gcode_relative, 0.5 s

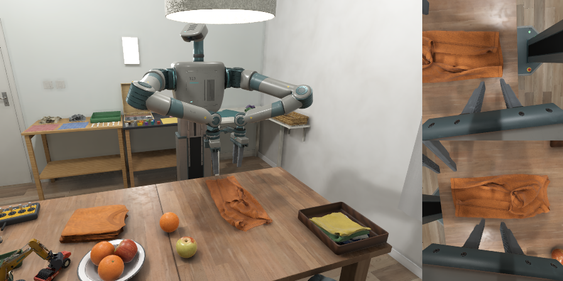R 469 -27 167, 1 7 -100, 98 -18 0, 44. L 324 152 118, 0 -6 -100, -100 -9 0, 44. Base. Camera 1590 -399 712, -91 28 -32, 30 96 0

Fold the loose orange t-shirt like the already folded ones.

T1 G91 G1 X-51.7 Y2.1 Z-17.1 A0.4 B-1.2 C7.3 S41.2
T2 G91 G1 X-8.0 Y-4.6 Z-13.7 A-0.5 B-1.4 C-3.8 S43.8
